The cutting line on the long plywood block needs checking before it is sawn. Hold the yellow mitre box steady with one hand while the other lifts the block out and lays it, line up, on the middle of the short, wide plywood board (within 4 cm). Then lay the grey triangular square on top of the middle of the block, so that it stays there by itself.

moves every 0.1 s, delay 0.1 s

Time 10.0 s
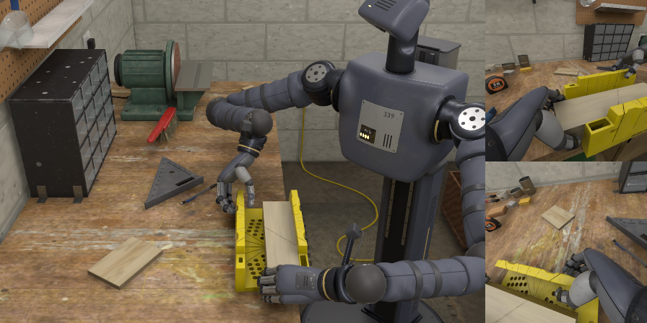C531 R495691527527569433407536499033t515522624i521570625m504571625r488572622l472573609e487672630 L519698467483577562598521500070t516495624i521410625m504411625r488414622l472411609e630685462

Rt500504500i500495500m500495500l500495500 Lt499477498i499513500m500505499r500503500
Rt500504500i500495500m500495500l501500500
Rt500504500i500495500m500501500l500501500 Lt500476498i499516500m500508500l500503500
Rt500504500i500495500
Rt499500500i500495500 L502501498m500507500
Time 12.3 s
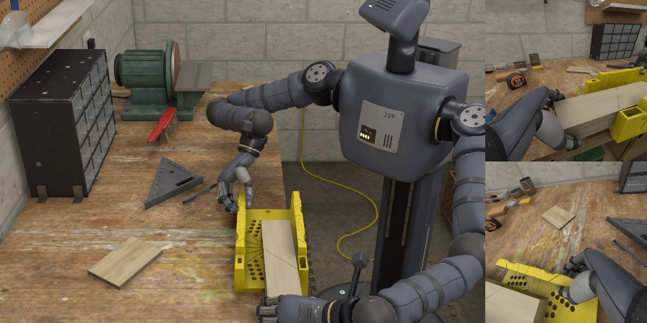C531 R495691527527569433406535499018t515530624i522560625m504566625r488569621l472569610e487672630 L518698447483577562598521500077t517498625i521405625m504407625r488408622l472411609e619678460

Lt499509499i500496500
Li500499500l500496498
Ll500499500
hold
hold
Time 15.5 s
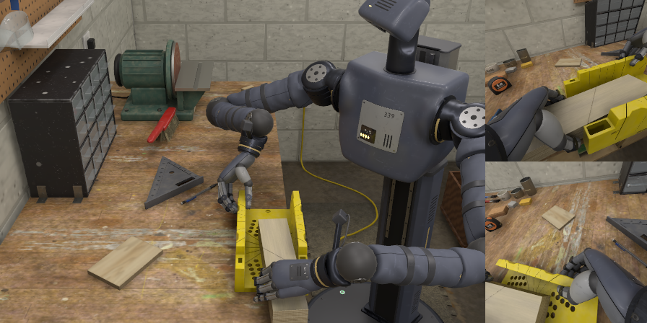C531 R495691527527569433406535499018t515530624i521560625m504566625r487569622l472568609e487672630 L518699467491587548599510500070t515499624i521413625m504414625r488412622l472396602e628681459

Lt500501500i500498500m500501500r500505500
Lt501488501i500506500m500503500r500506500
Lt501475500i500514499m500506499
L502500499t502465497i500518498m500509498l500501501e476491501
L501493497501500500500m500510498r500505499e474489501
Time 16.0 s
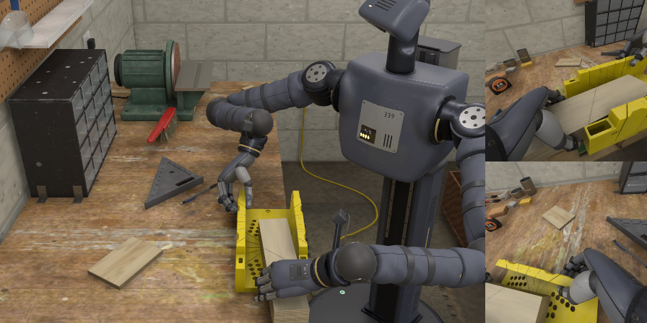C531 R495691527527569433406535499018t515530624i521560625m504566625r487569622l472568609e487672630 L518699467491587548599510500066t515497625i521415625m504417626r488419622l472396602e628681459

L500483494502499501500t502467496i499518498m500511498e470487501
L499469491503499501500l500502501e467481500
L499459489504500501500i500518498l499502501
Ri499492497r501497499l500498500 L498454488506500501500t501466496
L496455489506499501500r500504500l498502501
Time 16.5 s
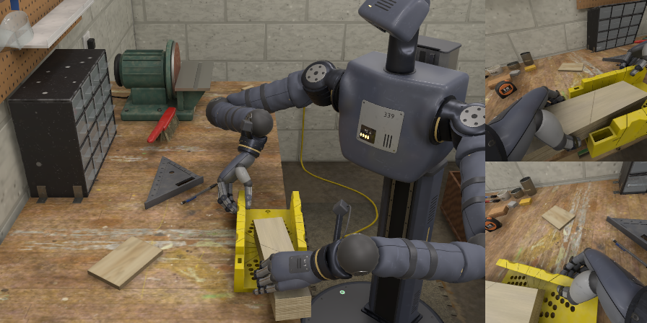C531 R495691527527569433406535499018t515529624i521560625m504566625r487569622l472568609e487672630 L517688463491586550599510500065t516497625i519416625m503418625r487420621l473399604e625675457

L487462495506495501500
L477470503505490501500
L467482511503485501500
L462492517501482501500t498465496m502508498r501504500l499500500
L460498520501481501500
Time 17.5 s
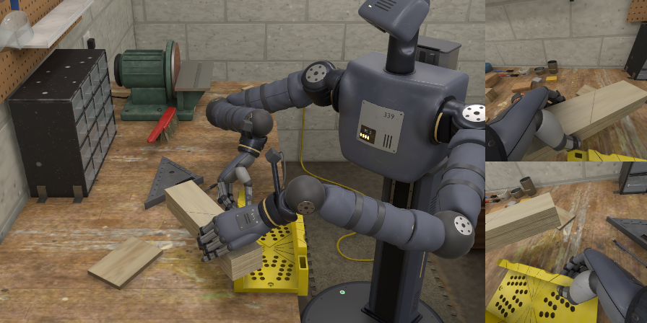C531 R495691527527569433406535499018t515529624i521560625m504566625r488568621l472568609e487672630 L483671473467582546588510546065t516498625i520417625m504419625r488421622l472401605e604664461

L460496522501482502500t497465496l500499499
L460495527500483502500
L461494533500484502500e438468553
L462496538500485502500e441459559
L467503538500488502500e443463566
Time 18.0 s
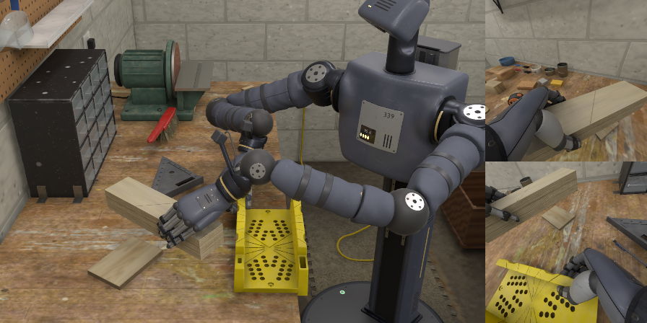C531 R495691527527569433406535499018t515529624i521560625m504566625r488568621l472568609e487672630 L459671485454582533569510571065t515498625i520417625m504419625r488421622l473401605e584656474

L473512541500492502500e449474573
L486522536500497503500i501516498l498498499e460492563
L497526532
L505528529500505503500
L507523530
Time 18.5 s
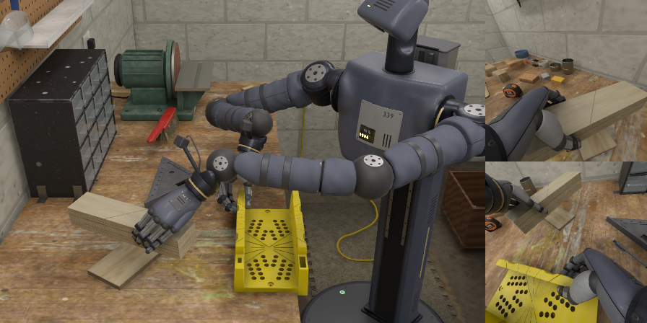C531 R495691527527569433406535499018t515529624i521560625m504566625r488568621l472568609e487672630 L445682490448583522553510584065t515498625i520417625m504419625r488421622l473400605e571648489

Rt504522492i500493498r499498500 L507510533l498498499
hold
hold
Li502516498m500508499l499498499
L507492532
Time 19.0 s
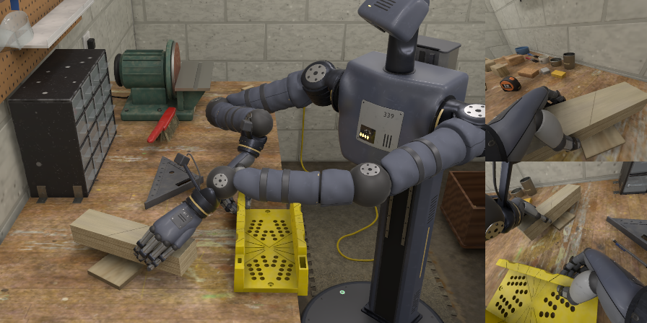C531 R495691527527569433406535499018t515530624i521561625m504566625r487569622l472568609e487672630 L445691490448583521551510585065t514498625i520417625m504419625r488421622l472398603e571653490

Ll498498499
L507495532t501465496r500504499l498498499
L506502532501507505500
L507508531501507506500
L507509531
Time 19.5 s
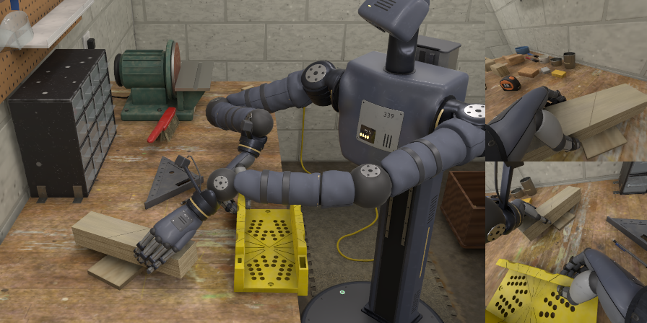C531 R495691527527569433406535499018t515530624i521561625m504566625r487569622l472568609e487672630 L445693489447582521551511585065t512498624i521417626m504419626r487420622l472393601e571654490

L506505530502507504500
L506498530t503465496i500515498r500504500l499502501
Rt503521493r500497499
hold
hold
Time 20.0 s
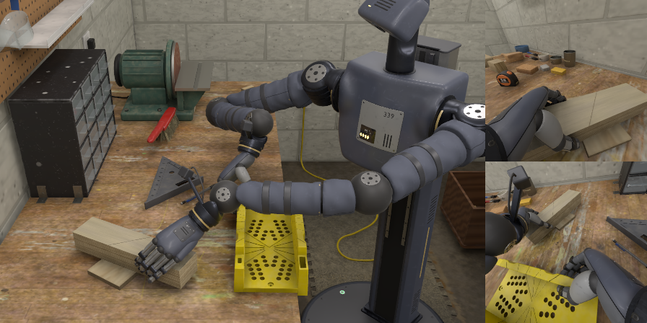C531 R495691527527569433406535499018t515530624i521561625m504566625r487568622l472568609e487672630 L445698489445581521551512585065t512498624i521417625m504418626r487420622l471394601e572658490

Rt502512497i500496499m500497499r500498500l500499500 L505493534500508501500t502481500i500509499m500505499r500503500l500502501
Rt500501500i500499500m500499500r500500501l500499500 L505493537t500498500i500501500m500501500r500501500l501500500
Rt500499500i500501500m500501500r500501500l500501500 Lt500501500i500499500m500499500r500499500l500499500
Rt500498500i500503500m500503500r500503500l500503500 Lt500502500i500497500m500497500r500497500
Rt500497500i500504500m500505500r500504500l500505500 Lt500503500i500496500m500496500r500496500
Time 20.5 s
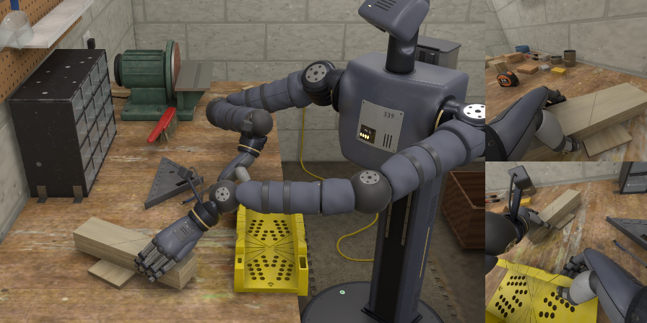C531 R495691527527569433407536499021t515527625i521561625m504566625r487569622l472568609e487672630 L445698489445581520551513585069t512500624i521415625m504417626r487419622l471394601e572658490

Rt500494500i500510500m500507500r500507500l500507500 Lt501506500i500490500m500490500r500490500
Rt500486500i500517500m500514500r500512500l500513500 Lt502511499i500486501m500481500r500479500l500501501
Rt500486500i500517500m500512500r500512500l500513500 Ll501502501
Rr500506500l500508500 Lt502503500
Li500496499
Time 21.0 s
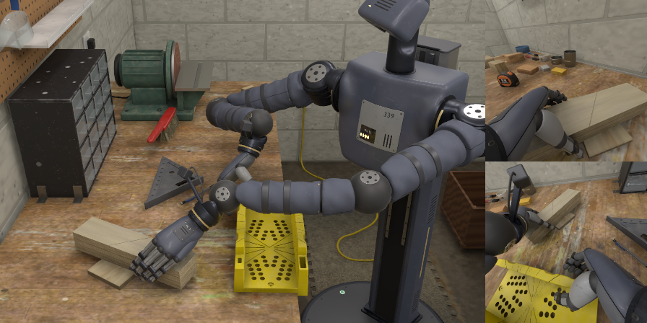C531 R495691527527569433407536499053t515513625i521580625m504581625r487583622l472585609e487672630 L445698488445581520551513585096t514512623i521400626m504398626r487397622l472396602e572658490

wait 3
Ll499498499
hold
Ll499498499
R503498498 L505489537l499499499
R504490498 L506480537
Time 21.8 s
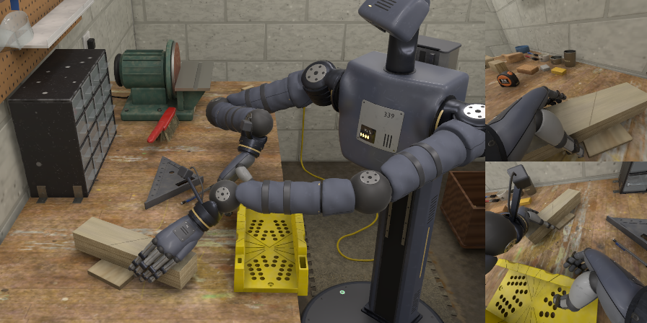C531 R495691527527569433407536499057t515510625i521583625m504583625r487583622l472585609e487672630 L445698489445581520551513585096t515510624i521396625m504396626r487396622l472395602e572658490

R504481498 L506470537e481486531
R504474498 L506461537l500498499e482479530
R504471498 L505458536500509502500
R504473498 L505462537l500498499
R504481498 L506472538
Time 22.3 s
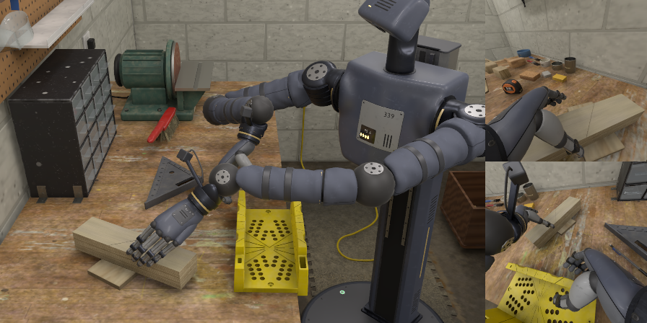C531 R495680527527569433407536500057t515510625i521583625m504583625r487583622l472585609e485668626 L445685489445581520550513585096t515510624i521396625m504396626r487396622l472396602e572650488

R504491498 L506483538
hold
hold
hold
Ll500501500
Ll500502501
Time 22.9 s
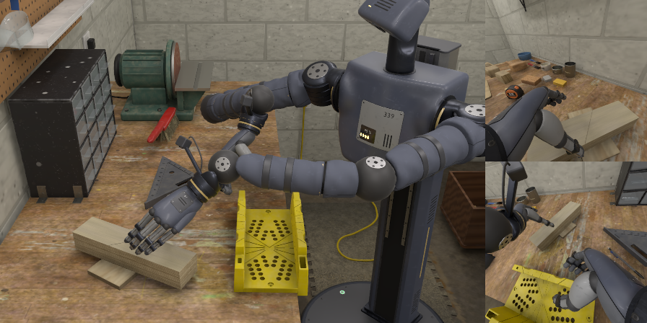C531 R495675527527569433407536499057t515510625i521583625m504583625r487583622l472585609e484666624 L445679489445581521550513585096t515510624i521396625m504396626r487396622l472396602e572648487

L506495539
hold
L506494539l500501501
hold
Ll499500500
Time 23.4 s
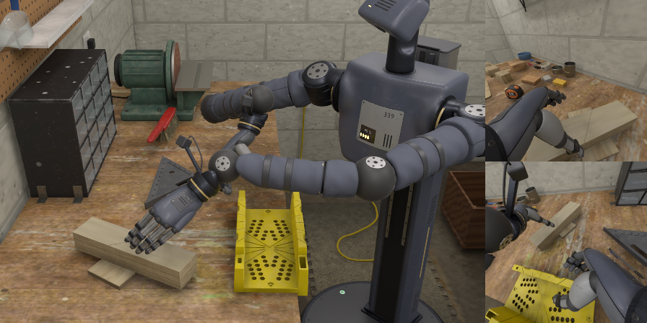C531 R495675527527569433407536499057t515510625i521583625m504583625r487583622l472585609e484666624 L445679489445581521550513585096t515510624i521396625m504396626r487396622l472397603e572648487

Ll500499500
Rt500499500i499502501m500498500
Rt500493500i498509501m500485493r501490497l501497500
Rt500485500i496516500m501470478r501468484l503478497
Rt500481499i495515499m502466462r502461464l507457480
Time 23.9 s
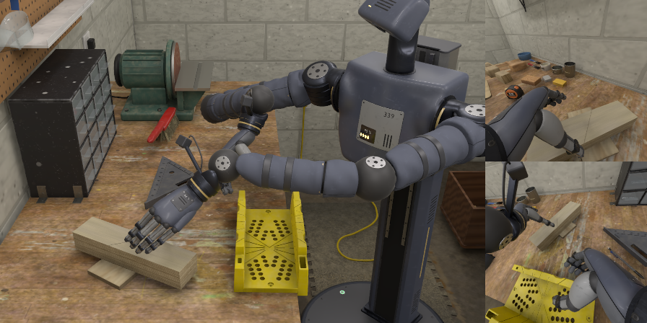C531 R495675527527569433407536499059t515506625i520589626m504572621r488576620l473583610e484666624 L445679489445581521550513585096t515510624i521396625m504396626r487396622l472397603e572647487

Rt500484498i496513497m502478462r502471453l506460459
Ri498507498r502489463l504481457
Rm501497490l500497475
Rm500500494l500500492
Rt500505501i500498500r500500498l500500496
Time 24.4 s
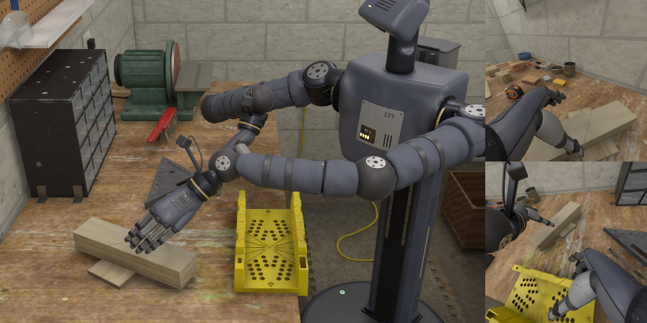C531 R495675527527569433407536499071t515488623i515606624m506543578r490540567l478539564e484666624 L445679489445581521550513585096t515510624i521396625m504396626r487396622l472397603e572647487

R500501501503502500500t500515502i500490502l500500496 L512493531498507502500
R496502506506504501500t501515500i500488502 L520491522496504503500
R492503510509507502500t500512496i500485495 L531487511494500504500e500490501
R488505515511509503500t500510490i500488492 L539484504493497505500e505486494
R486505518513511504500t501511484i501488484e501489520 L544481497491495505500e506488493
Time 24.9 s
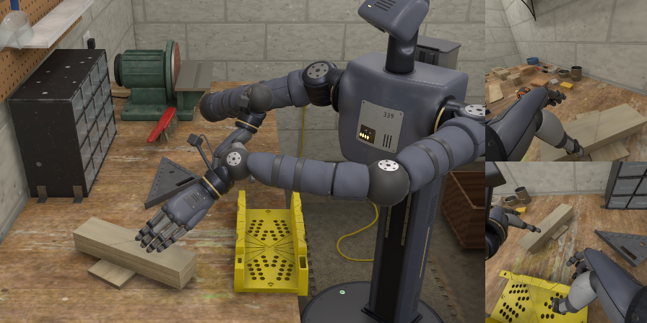C531 R491676531520576438406533510045t515506622i515588623m506544574r490540566l478539560e483665623 L453675485440580511544521587096t515510624i521396625m504396626r487396622l472397603e577646480

R484505519514512504500t501509487i501489487 L546482493491494505500e505493494
R483505519515512504500t501512492i501490492e500486517 L546481492491494505500e505492495
R483505519515512503500t501511497i501490498e499481519 L547482490490493504500e503492496
R483505519514512503500t501510499i501489500e499478520 L546481487490492504500e502491497
R483505519514512504500t501508499i501494499e500477520 L546482486490492505500e502492499
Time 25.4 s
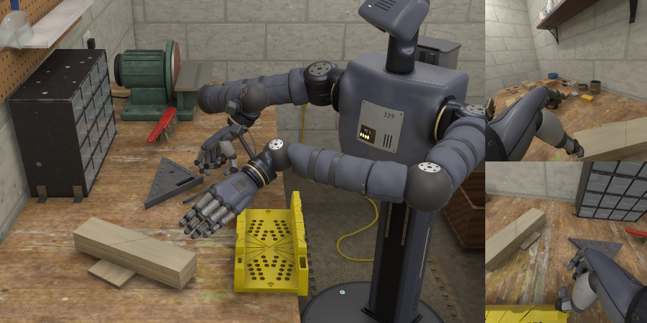C531 R480679543503590456409521537019t517523607i517571608m506544574r490540566l478539560e482658622 L475664479433574490530540587096t515510624i521396625m504396626r487396622l472397603e592639466

R483505519514512504500t500504499e500477518 L544483486491492505500e500492500
R483505518514512504500t500498499i501495498m500500499r500500499l501500499e501472517 L541484487491492504500e498493502
R481506521516513504500t500498500i500498500m501500500r499500500l501500500e502468515 L534487488493494503500e494494504
R481505523516514505500t500501500m500500501r500500501e502467512 L526491491495495503500e489495507
R481505524516514505500t500503500m500500501r500500501e503469508 L516495494497497502500e484497509
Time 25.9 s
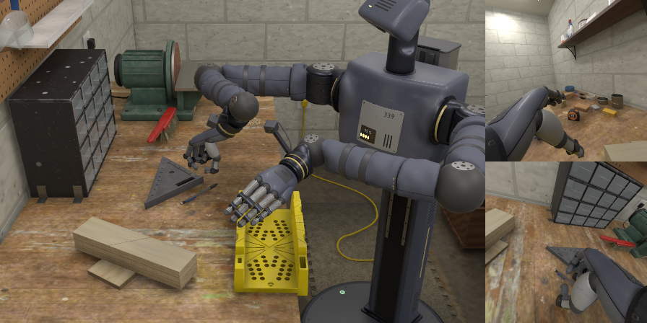C531 R468682554489597480418503557012t517527606i518564607m506544574r490540566l479539559e481642623 L495655473430565471516554583096t515510624i521396625m504396626r487396622l472397603e605635458

R481505523516513504500t500505498i501494498m500500499r500500499l500500499e503474505 L507498497498499500500
R481506522516513504500t500499500i500499500m500500499r500500499l500500499e503478500
R482508521515513504500t500500501i500501501m500500501l500500501e503481496
R483510521515512505500m500500501r500500501l500500501e502488493
R484514519514511504500e500497492
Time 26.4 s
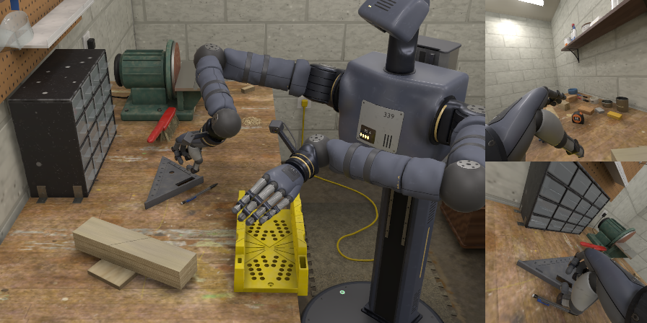C531 R456686566481598509434480572009t517529606i518563608m506543574r490540566l479539559e482627620 L497654472430564468514556581096t515510624i521396625m504396626r487396622l472397603e607634458

R490521514510508503500e498507493
R496526507505505502500
R501522502502502501500
hold
hold
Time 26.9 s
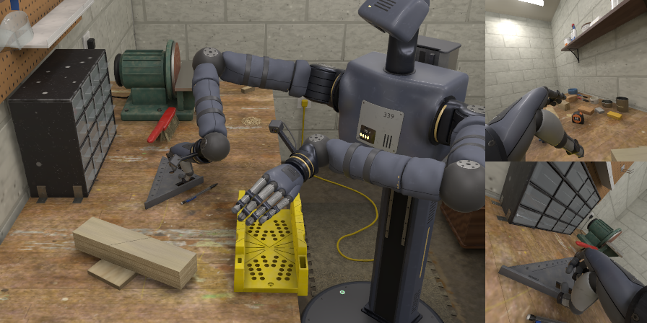C531 R451696572478595523442469575009t517530607i518564608m506543575r490540566l479539560e481627614 L497654472430564468514556581096t515510624i521396625m504396626r487396622l472397603e607634458

hold
hold
hold
L502502499
L502502497
L503502497
